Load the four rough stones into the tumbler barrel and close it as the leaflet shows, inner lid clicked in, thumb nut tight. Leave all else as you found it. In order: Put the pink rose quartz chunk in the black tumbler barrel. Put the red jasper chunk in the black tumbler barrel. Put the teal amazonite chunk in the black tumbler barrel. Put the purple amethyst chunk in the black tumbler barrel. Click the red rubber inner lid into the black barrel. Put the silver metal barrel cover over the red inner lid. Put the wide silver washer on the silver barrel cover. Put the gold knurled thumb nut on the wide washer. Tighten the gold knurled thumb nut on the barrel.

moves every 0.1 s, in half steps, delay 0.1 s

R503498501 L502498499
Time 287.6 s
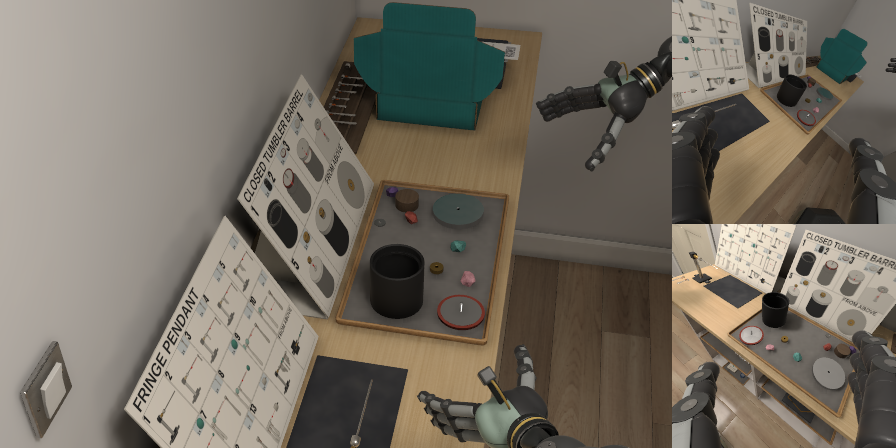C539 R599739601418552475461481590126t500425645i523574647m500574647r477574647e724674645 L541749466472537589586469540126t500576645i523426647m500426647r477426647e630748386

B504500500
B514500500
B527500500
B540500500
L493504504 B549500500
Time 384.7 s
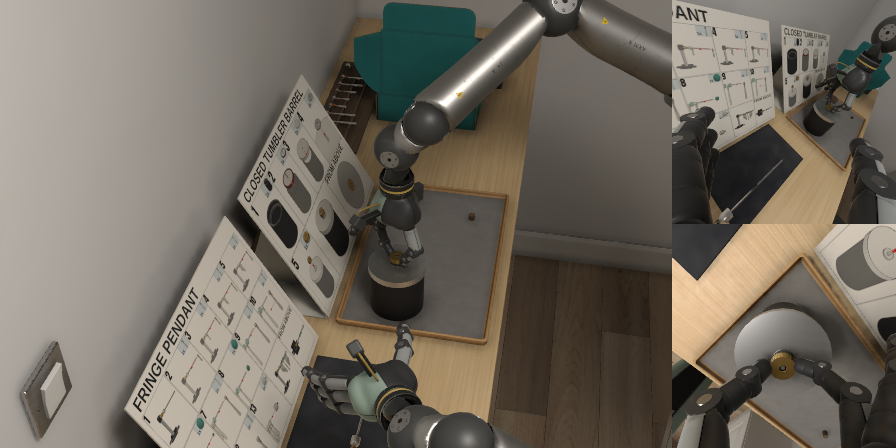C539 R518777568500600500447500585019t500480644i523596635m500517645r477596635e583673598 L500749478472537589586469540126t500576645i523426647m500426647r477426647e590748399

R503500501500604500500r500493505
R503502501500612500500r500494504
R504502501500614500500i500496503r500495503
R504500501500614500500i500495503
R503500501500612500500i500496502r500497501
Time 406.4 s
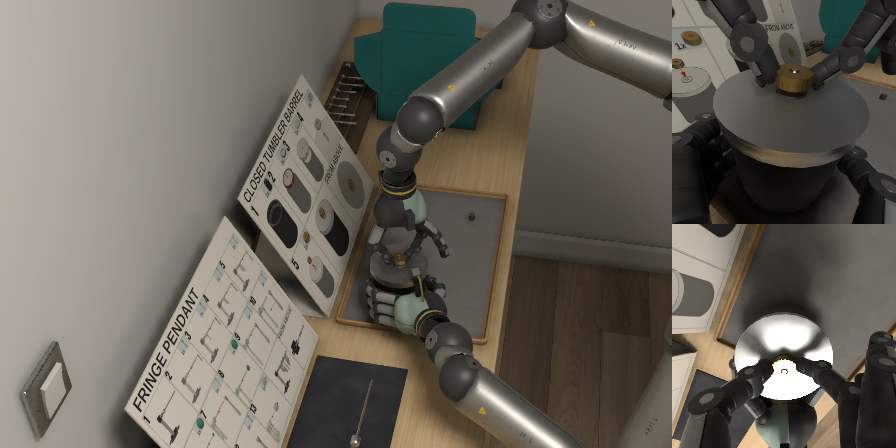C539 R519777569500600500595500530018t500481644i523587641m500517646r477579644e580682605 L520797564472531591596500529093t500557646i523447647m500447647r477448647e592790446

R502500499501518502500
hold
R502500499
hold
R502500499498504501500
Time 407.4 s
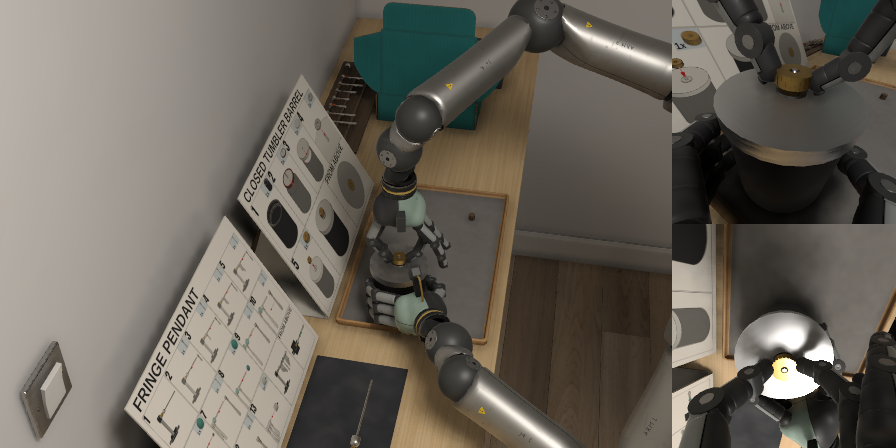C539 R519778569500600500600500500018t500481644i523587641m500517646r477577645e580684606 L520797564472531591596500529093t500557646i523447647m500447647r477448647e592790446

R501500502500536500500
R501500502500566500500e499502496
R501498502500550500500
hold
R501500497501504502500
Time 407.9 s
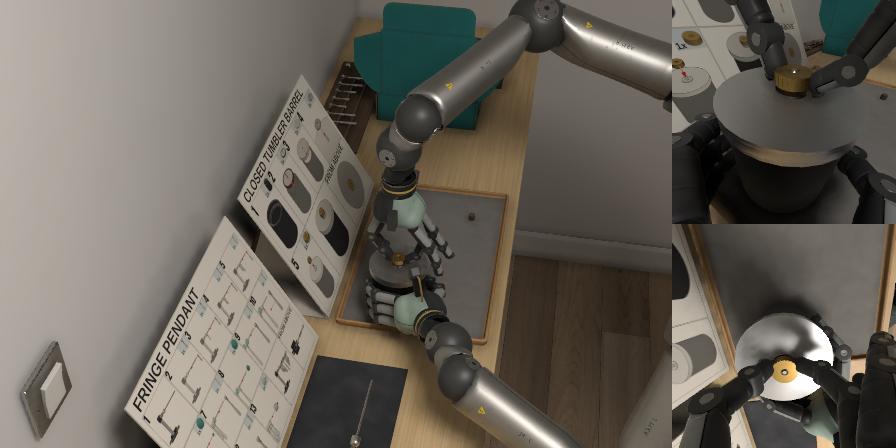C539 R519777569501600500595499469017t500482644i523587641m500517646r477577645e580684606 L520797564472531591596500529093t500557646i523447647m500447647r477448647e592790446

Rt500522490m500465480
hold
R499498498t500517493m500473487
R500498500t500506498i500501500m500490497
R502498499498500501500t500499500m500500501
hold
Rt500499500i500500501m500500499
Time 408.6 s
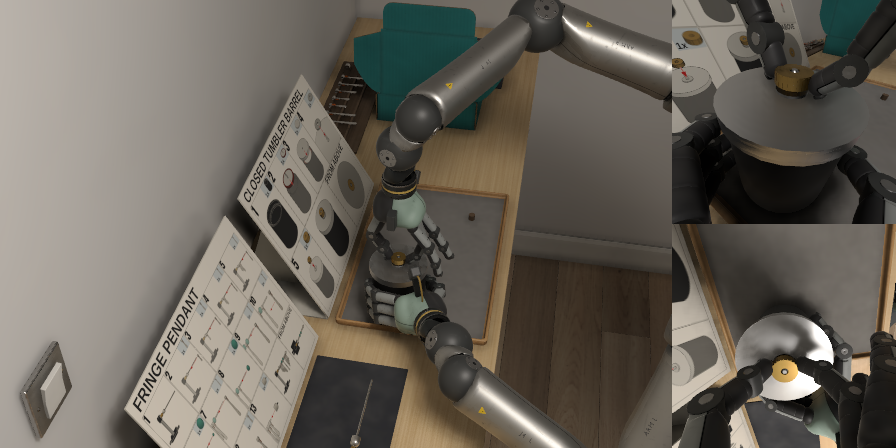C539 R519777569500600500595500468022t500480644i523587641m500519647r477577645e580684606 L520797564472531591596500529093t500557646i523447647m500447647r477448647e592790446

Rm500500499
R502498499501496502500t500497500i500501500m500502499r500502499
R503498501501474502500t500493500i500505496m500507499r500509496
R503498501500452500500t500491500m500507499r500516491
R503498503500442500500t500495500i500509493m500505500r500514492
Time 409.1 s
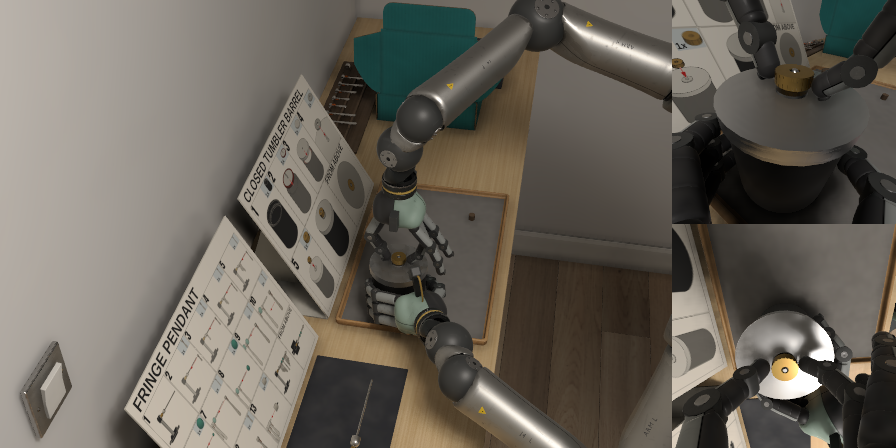C539 R519778569500600500599500486033t500474644i523591639m500525646r477585641e580683606 L520797564472531591596500529093t500557646i523447647m500447647r477448647e592790446

R503498503500444500500i500511492m500501500r500513492
R504498501500464500500i500509493m500500501r500509493
Ri500506495r500508494
hold
hold
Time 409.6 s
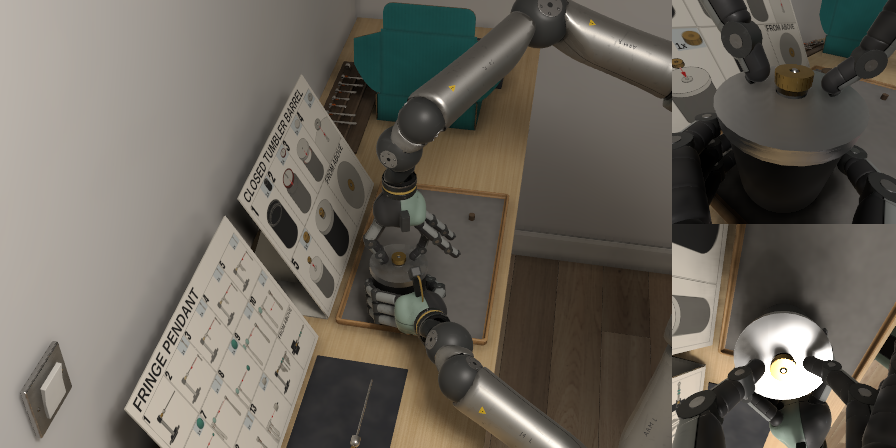C539 R519778569500600500599500513037t500472644i523602630m500527647r477600632e580681605 L520797564472531591596500529093t500557646i523447647m500447647r477448647e592790446

R503496501t500501501i500501499m500498500r500503497
R504494499t500504501m500494500
Rt500508501m500491500
Rt500510500m500494500
Rt500506500m500494500
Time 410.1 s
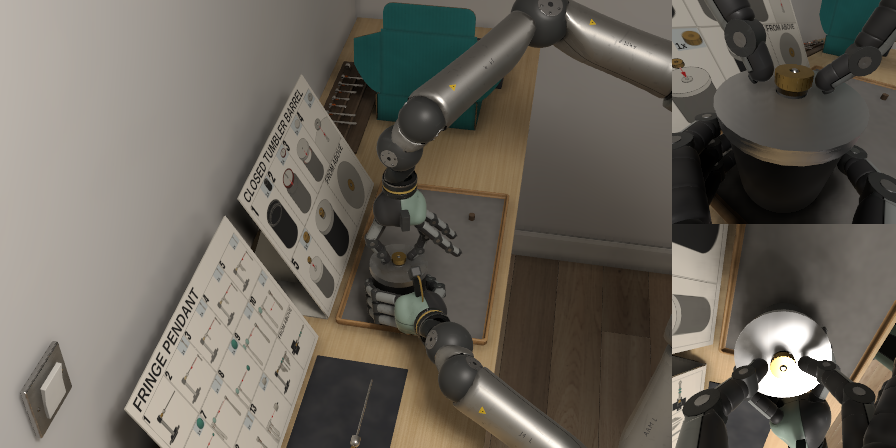C539 R519777569500600500599500513024t500478645i523603629m500520647r477600632e580681605 L520797564472531591596500529093t500557646i523447647m500447647r477448647e592790446

R503500501t500502499m500498499
Rt500511496i500497502m500482493r500501499
R504502501500506500500t500520491i500494505m500469484r500498501
R503502501500542500500t500525488i500494505m500463479r500495504
R502500499500574500500i500494505m500465480r500494504
R503500501500556500500t500525488i500494505m500464480r500496503
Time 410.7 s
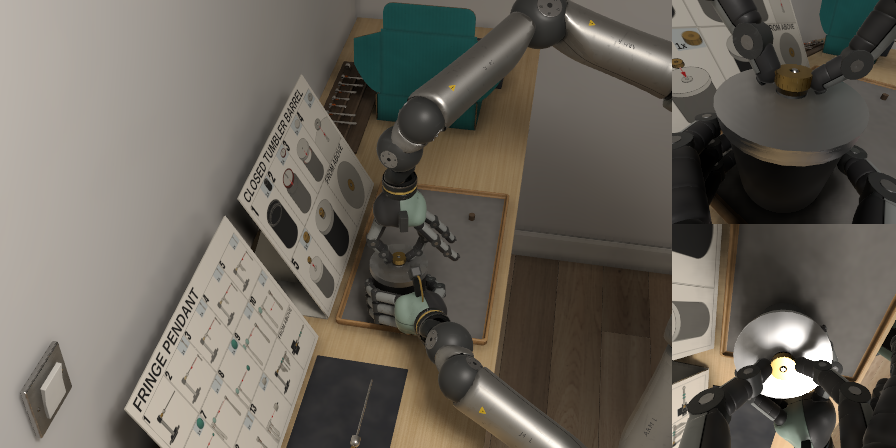C539 R519777569500600500600500492018t500481644i523597634m500517646r477594637e580684605 L520797564472531591596500529093t500557646i523447647m500447647r477448647e592790446

R503498501500522500500t500525488i500493505m500463479r500498502
Rt500526488i500493504m500462478
Ri500493504r500499500
Rt500520491m500470485r500499500 Lt500478500i500513500m500513500r500513500
R503498501501496502500t500507498i500502499m500489497r500501500 Lt500492500i500504500m500505500r500504500
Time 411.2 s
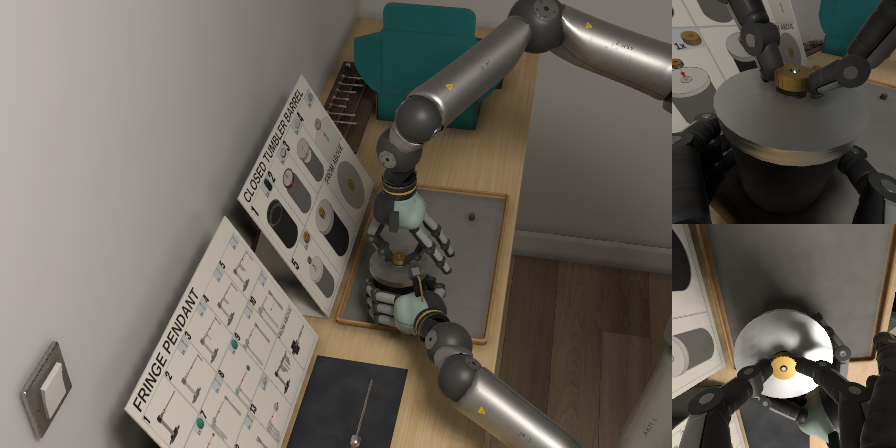C539 R519777568500600500597500476018t500481644i523587640m500517646r477588640e580684606 L520797564472531591596500529093t500558646i523447647m500447647r477448647e592790446

R503498501501490502500t500499500i500504498m500500501 Lt500501500i500499500m500499500r500499500
R503498501498492501500m500501500
Rt500499500 Li500499500m500499500r500499500
Rt500499500m500500499 Lt500500501m500499500
R504496501t500497499m500502499 L504498499t500502500i500497500m500497500r500497500
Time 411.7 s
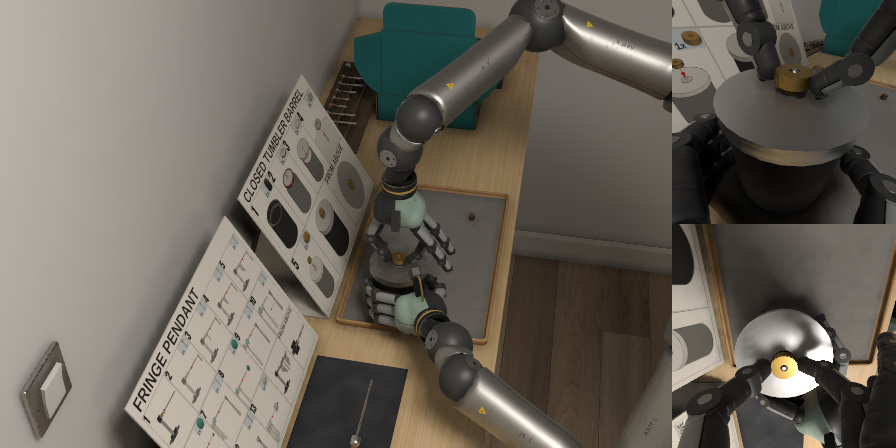C539 R519777568500600500598500481023t500479645i523591638m500520647r477590639e580684606 L520797564472531591596500529097t500560645i523445647m500445647r477446647e592790446

R504486501t500493500i500504497m500507500r500504497 L506494492t500506500i500493500m500493500r500492500
R503470501t500488500i500508494m500511500r500508494 L508490480t500508499i500490500m500491500r500489500
R503444501t500488500i500509493m500512500r500509493e510466486 L514482461t500509499i500489500m500490500r500489500
R503420501t500487500i500507494m500512500r500508493e518444479 L521474442t500508500i500490500m500491500r500490500
R504406501i500505496r500506495e523436473 L525466426t500507501i500491500m500493501r500491500
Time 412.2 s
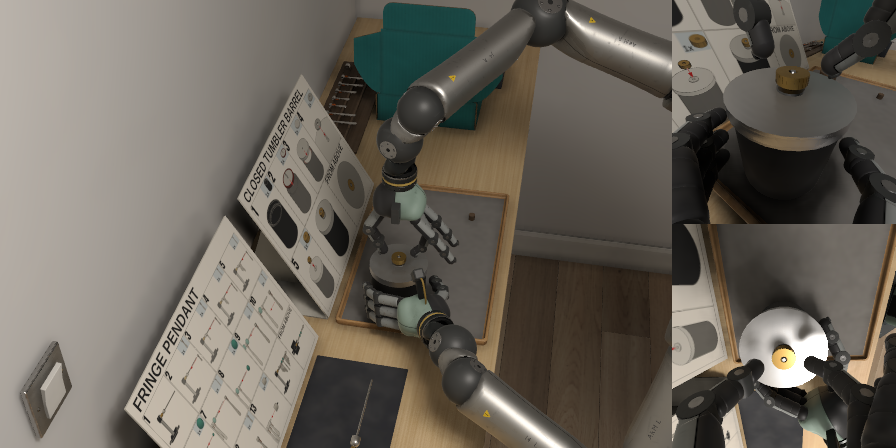C539 R519769569500600500598500481046t500468644i523598633m500531646r477597634e583676605 L522795558472531591596500530117t500568645i523433647m500434647r477433647e595788438

R504410501 L528460421m500494500
R504436499r500502498 L527448425t500504500
R501460502e509476478 L522436435
R501482504m500501500 L517434452
Rr500501499 L514438466
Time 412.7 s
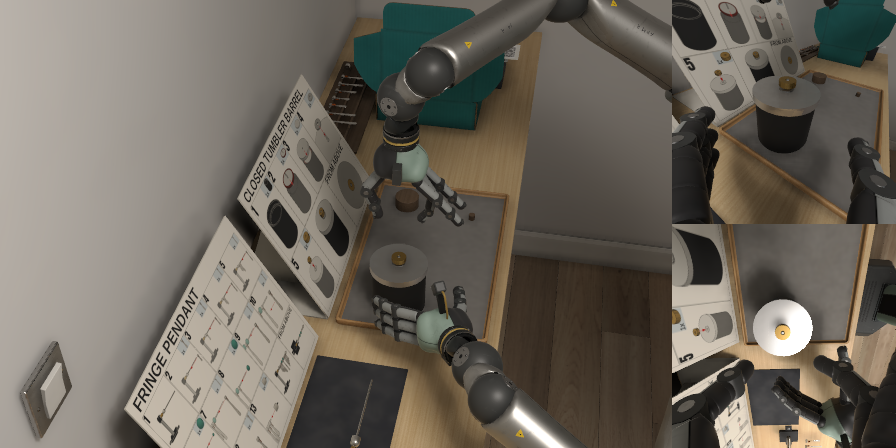C539 R519751568500600500598500481059t500461644i523602629m500537646r477602630e587666600 L529781538472531591595500530126t500575645i523426647m500426647r477426647e599780421

L512452479
L507470489
L504486494
hold
hold
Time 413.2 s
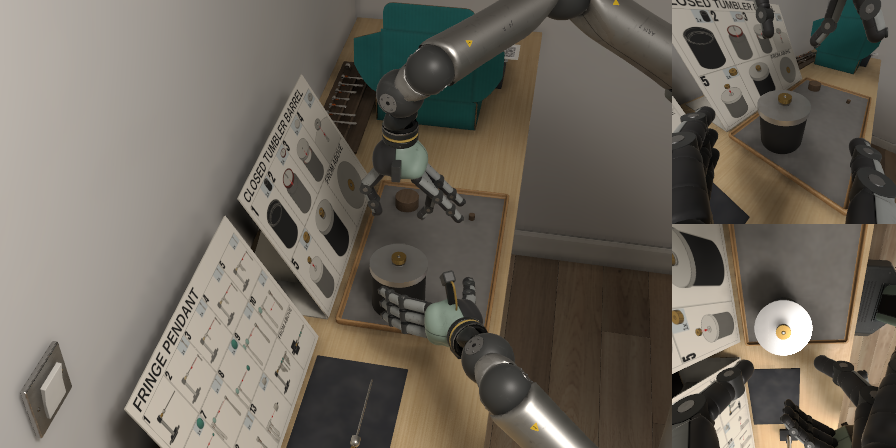C539 R519751568500600500598500481059t500460644i523602630m500538646r477602629e587666600 L530772534472531591595500530126t500576645i523426647m500426647r477426647e598776417

hold
hold
hold
hold
hold
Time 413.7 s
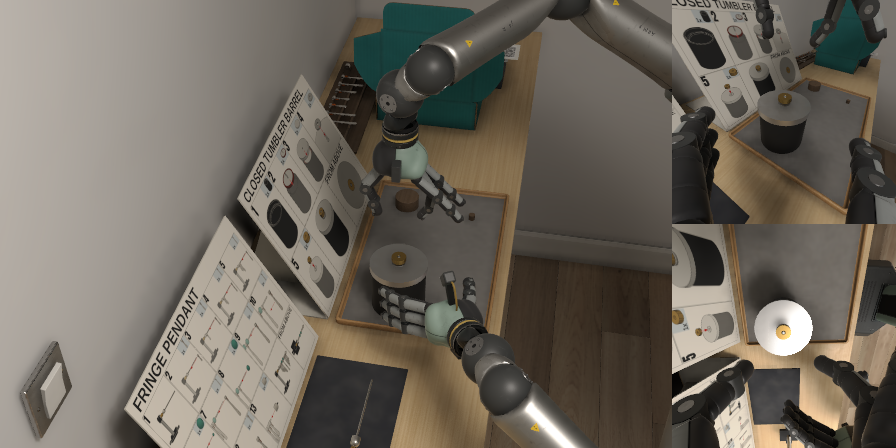C539 R519751568500600500598500481059t500460644i523602630m500538646r477602629e587666600 L530772534472531591596500530126t500576645i523426647m500426647r477426647e598776417

hold
hold
hold
hold
hold
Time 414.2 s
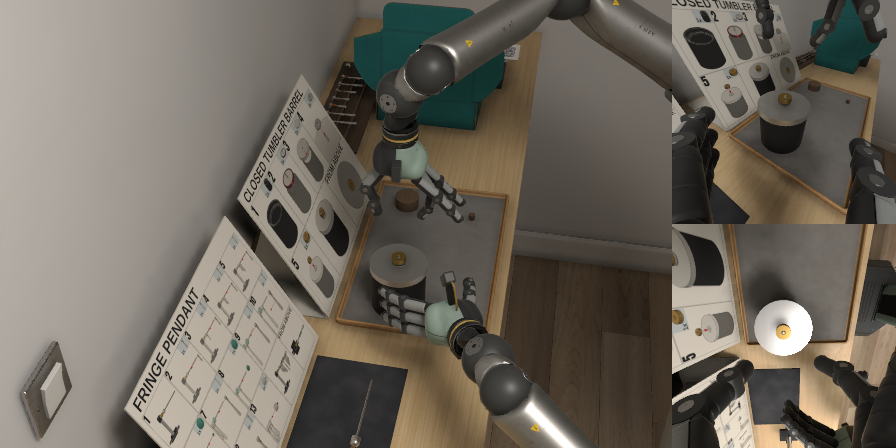C539 R519751568500600500598500481059t500460644i523602630m500538646r477602629e587666600 L530772534472531591596500530126t500576645i523426647m500426647r477426647e598776417

done
